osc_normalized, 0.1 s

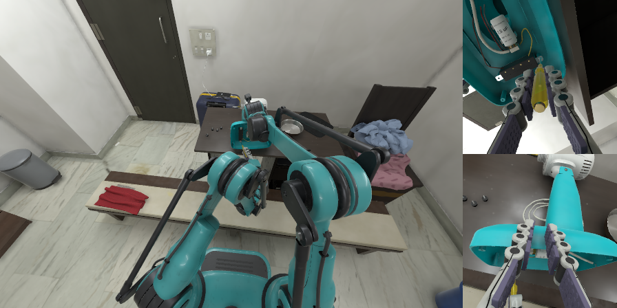R 769 -21 213, 72 4 -69, 7 -100 1, 17. L 656 -17 67, 94 28 -19, -25 17 -95, 14. Camera 51 6 766, 64 6 -77, 9 -100 0

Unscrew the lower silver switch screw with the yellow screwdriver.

[0.000, 0.000, 0.000, 0.000, 0.000, 0.000, 0.70, 0.003, 0.000, 0.005, -0.279, -0.089, 0.057, 1.00]
